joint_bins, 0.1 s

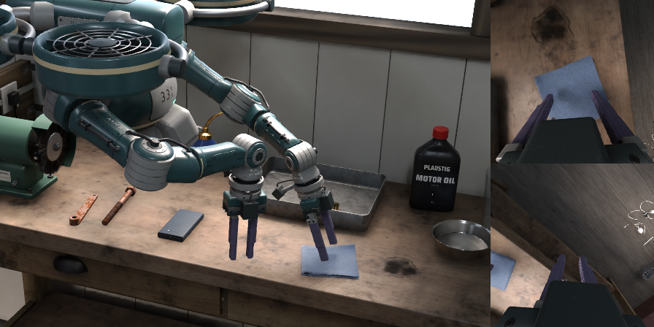R joints 74 28 -88 90 -104 86 -65, 352 -112 990, -3 -3 -100, -79 -61 4, 25. L joints 55 15 -70 53 44 -61 41, 481 130 899, 34 0 -94, 0 -100 0, 70. Torso joints 688. Camera 831 -1494 1861, -30 86 -42, 94 34 2

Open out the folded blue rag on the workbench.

128 128 128 128 128 128 128 80 127 125 128 121 128 132 125 223 128
